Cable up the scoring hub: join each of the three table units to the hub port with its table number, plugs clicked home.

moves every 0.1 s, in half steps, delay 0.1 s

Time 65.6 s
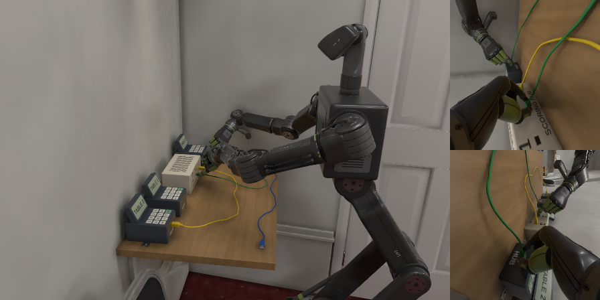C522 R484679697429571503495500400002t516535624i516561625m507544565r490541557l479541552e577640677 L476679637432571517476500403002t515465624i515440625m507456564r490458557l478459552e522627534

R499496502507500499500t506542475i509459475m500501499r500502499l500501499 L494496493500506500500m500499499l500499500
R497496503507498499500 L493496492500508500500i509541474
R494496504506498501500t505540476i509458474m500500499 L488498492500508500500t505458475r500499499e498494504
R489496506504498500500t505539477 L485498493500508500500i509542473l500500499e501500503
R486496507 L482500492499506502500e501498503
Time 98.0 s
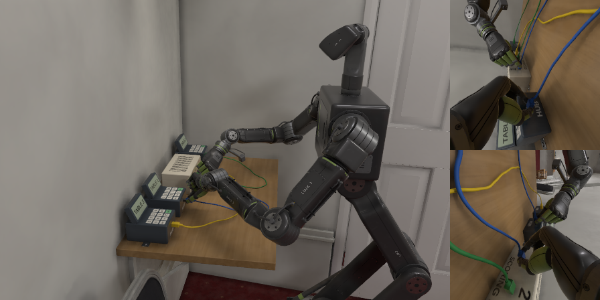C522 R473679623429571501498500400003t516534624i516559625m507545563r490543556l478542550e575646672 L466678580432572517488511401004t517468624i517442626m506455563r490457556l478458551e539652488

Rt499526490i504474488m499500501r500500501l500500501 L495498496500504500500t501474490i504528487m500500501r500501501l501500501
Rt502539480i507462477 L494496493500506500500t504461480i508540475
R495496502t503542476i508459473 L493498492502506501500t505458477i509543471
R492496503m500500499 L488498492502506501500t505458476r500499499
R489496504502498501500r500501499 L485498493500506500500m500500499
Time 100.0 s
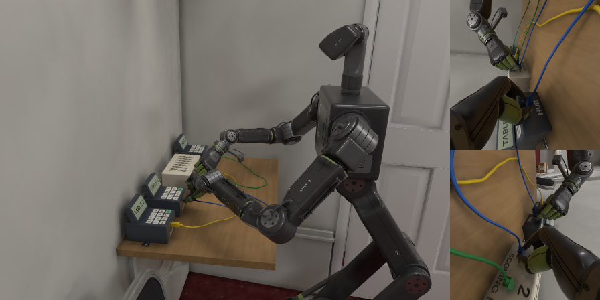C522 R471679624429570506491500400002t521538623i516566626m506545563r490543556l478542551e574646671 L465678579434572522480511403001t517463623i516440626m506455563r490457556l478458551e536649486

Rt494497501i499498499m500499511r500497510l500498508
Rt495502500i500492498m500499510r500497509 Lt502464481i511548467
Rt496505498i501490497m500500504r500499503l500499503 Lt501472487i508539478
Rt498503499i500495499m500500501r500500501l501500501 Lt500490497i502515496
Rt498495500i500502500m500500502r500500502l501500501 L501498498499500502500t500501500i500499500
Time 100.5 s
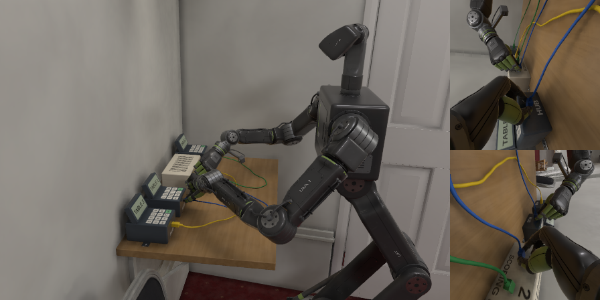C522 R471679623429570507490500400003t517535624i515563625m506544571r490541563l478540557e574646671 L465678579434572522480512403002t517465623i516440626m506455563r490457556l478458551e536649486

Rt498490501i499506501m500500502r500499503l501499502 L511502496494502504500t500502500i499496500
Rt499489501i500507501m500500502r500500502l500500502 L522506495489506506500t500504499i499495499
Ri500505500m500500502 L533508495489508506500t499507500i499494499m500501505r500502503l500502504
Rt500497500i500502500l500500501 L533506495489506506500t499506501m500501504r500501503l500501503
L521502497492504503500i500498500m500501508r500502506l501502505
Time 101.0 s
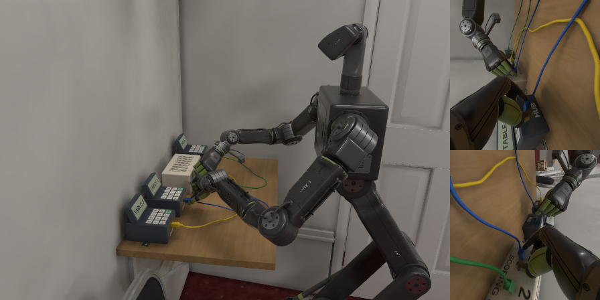C522 R471679623429570507490500400017t515524625i515570625m506543574r490540566l479539559e575646671 L471680578432571519475502403012t516472623i515432625m506456566r490458558l478460553e538650484

Li500501500r500501504
R501498498 L501498498m500499504l500500502
Lt499495500i500505500m500499504r500501504l500500504
Lt499496500i500505500
Lt500496500i501506500
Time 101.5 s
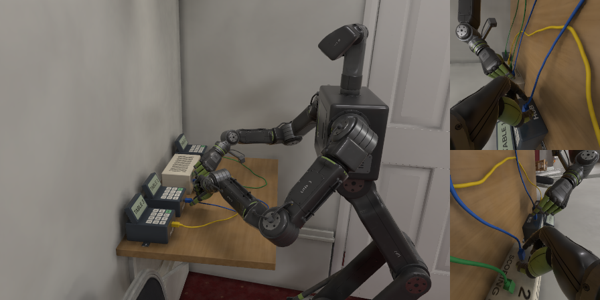C522 R471679623429570507490500400017t515524625i515570626m506543575r490540566l479539560e575646671 L471680578432571518475501403010t515471624i515435626m507456573r490460564l478461558e538650484

Lt500497500i501506500
Lt500497500i501506500
Lt500497500i501506500
Lt500496500i501506500
Lt500496500i501506500
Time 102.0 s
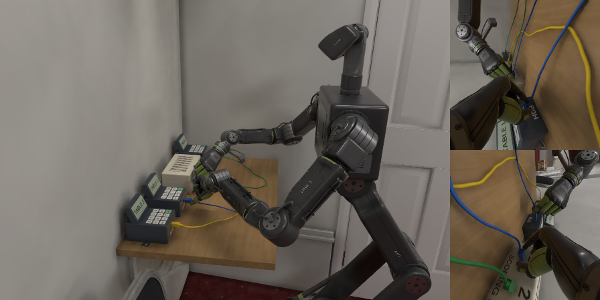C522 R471679623429570507490500400017t515524625i515570626m506543575r490540566l479539560e575646671 L472680578432571518475501403001t515466624i516444626m507456574r490460566l479461560e538650484

Lt500496500i500501499
Lt500499500i500503499
Lt500494498i501509497m500500499l500500499
Lt501485495i502516494m500500497r500500497l500500497
Lt501480494i503518493l501500497
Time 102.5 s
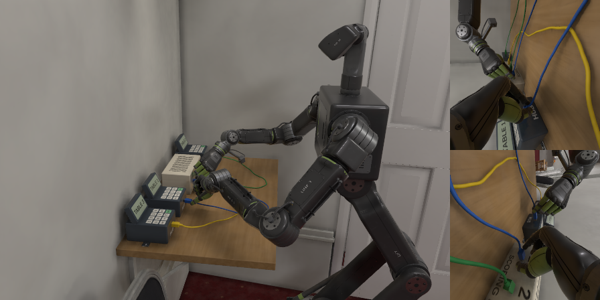C522 R471679623429570507490500400017t515524625i515570626m506543575r490540566l479539560e575646671 L472680578432571518475501403000t515466625i517450625m507456573r490460565l478461559e538650484

Lt501479494i503517493m500500497r500500497
Lm500500497r500500497l501499498
Lt501479493i503518492m500500497l501500498
Lt501480493m500500497r500500497l500500498
Lm500500497r500500497l500500498
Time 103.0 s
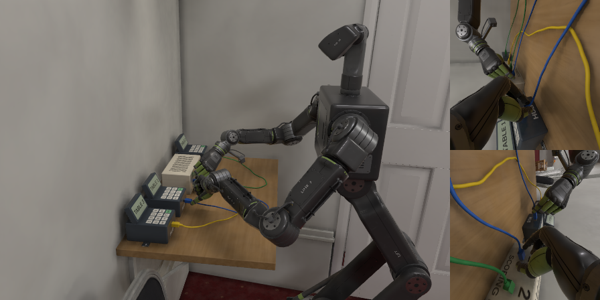C522 R471679623429570507490500400017t515524625i515570626m506543575r490540566l479539560e575646671 L472680578432571518475501403000t516464625i517448626m507456569r491460561l479460555e538650484

hold
L500498500t502478492i504522490m500500497r500499498l500499498
L497498501t502475490i504525488m500500497l500499498
L494496504t503474490i505526488
L491496505m500499498r499499499l500499499
L488496503l500499499
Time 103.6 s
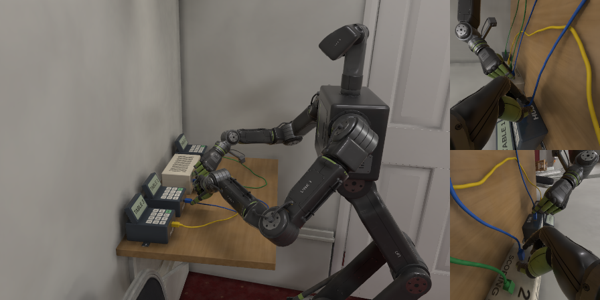C522 R471679623429570507490500400017t515524625i515570626m506543575r490540566l479539560e574646671 L471680578432571518475501403000t516464625i517449625m507456563r490459557l479459552e537650485

L481498502
L478500501t501473489i505524488r500499499
L474498499
L470498497
L466498498
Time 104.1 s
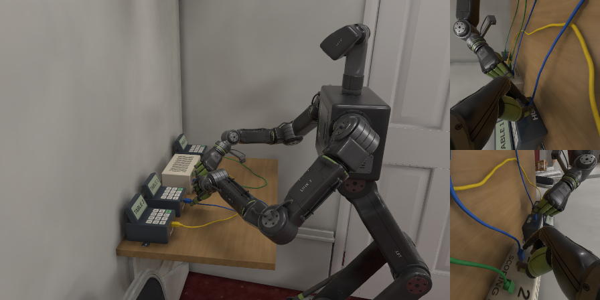C522 R472679623429570507490500400017t515524625i515570626m506543575r490540566l479539560e574646671 L470681579433572518475501403000t519463625i517450625m507455563r490458556l478458551e536649486

L463496499
L461494498
L460494495
hold
hold
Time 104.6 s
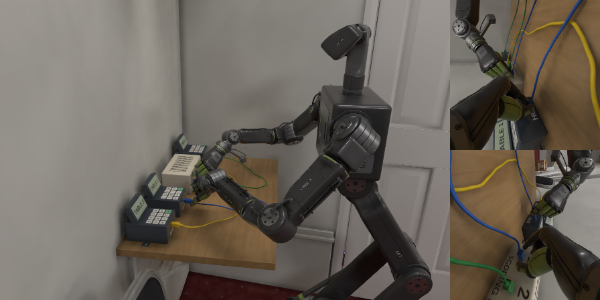C522 R472678623429570507490500400017t515524625i515570626m506543575r490540566l479539560e574646671 L470681579434572519474501404000t522461624i517451625m507455563r490458556l478458551e535648486

L461490493
L463486494
L468488494
L468484492
L467482491
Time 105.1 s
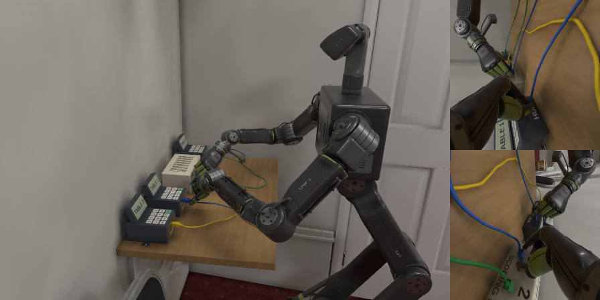C522 R472679623429570507490500400017t515524625i515570626m506543575r490540566l479539560e574646671 L469680579434573519474501404000t522460624i517451625m507455563r490458556l478458551e535648487

L467482491
hold
hold
L477486494
L485488495t496478491r500499500
L495492496t496486494i503515493m500501502r500500501l500501501
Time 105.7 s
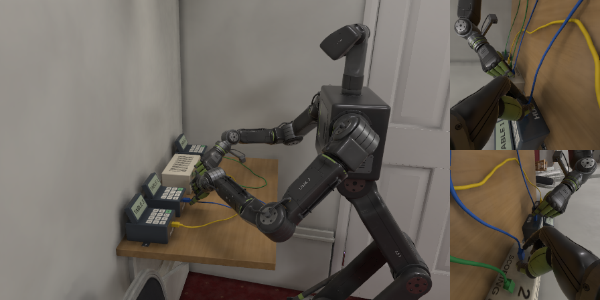C522 R471679623429570507490500400017t515524625i515570626m506543575r490540566l479539560e574646671 L469680579433572519474501404000t522460624i517451625m507455563r490458556l478458551e535648486

L502494496t494496498i500502498m500502507r500501506l501501503
L503494497t494513500i498483500m500501507l501503506
Lt494515500i498481500m500500506r500501504l501502507
Lt494517501i498480500r500502504
Lt495512500i500492500m500500502
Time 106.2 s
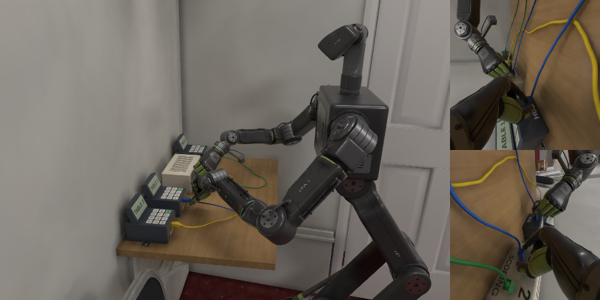C522 R471679623429570506490500400017t515524625i515570626m506543575r490540566l479539560e574646671 L469680579432571518475501403011t516471624i515435625m507456571r490459562l479461558e536649486

Lt499503500i500500501m500500502r500500502l500500501
R503494499t500495500i500505500 L503496499t501505500i500496501m499500502r500499501
R512480497t500490500i500509500 L512482499t501508500i500491500r500499501
R524462496 L524462496m500500501r500500501
R541444492 L539444492m500500501
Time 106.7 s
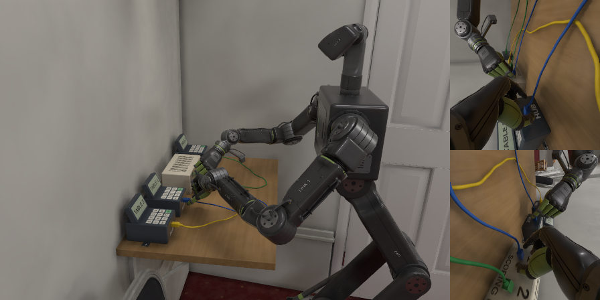C522 R472676623429570507490500400027t515518625i515576626m506543575r490540566l479539560e576645673 L471677579432571518475501403028t515483624i515424625m506456573r490460565l479461559e536649484

R553432491 L553432489
R561426491 L562428489
R564430490 L562430489
R557440491 L557440491
R545452492 L545452492
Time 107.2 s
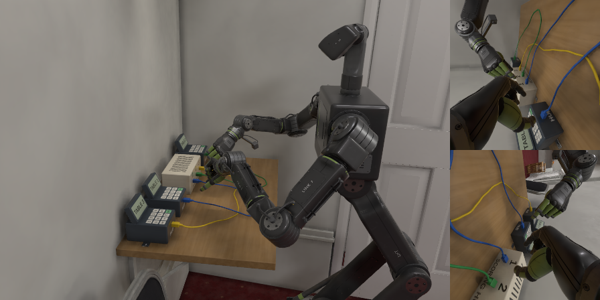C522 R488658621429570506491500400031t515515625i515579626m506543575r490540566l479539560e584637682 L486660577431570519474501403032t515486624i515421625m506456574r490460566l479461559e537647479

R527472495501500498500 L527472495
hold
hold
hold
hold
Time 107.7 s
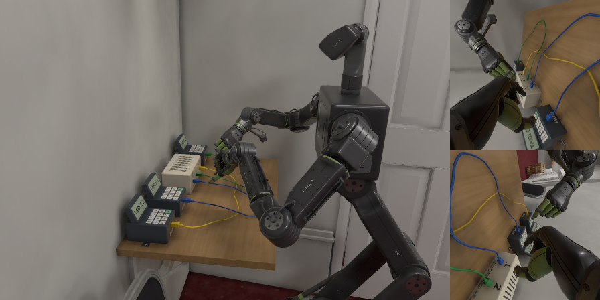C522 R492654620430571507490500400031t515515625i515579626m506543575r490540566l479539560e585635683 L490655576432571518475501403032t515486624i515421625m506456574r490460566l479461559e537646479

hold
hold
hold
hold
hold
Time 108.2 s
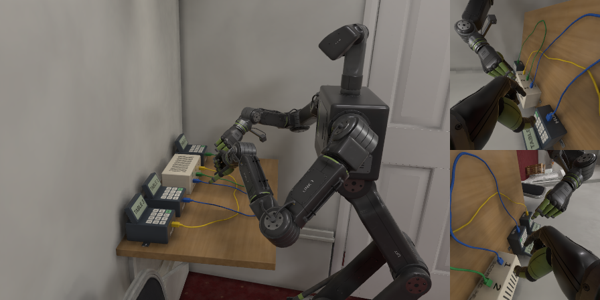C522 R492654620430571507491500400031t515515625i515579626m506543575r490540566l479539560e585635683 L491655576432571518474501403032t515486624i515421625m506456574r490460566l479461559e537646479

hold
hold
hold
hold
hold
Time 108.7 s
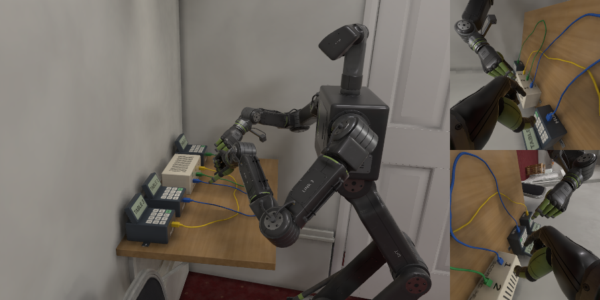C522 R492654620430571507491500400031t515515625i515579626m506543575r490540566l479539560e585635683 L490655576432571518474501403032t515486624i515421625m506456574r490460566l479461559e537646479

done
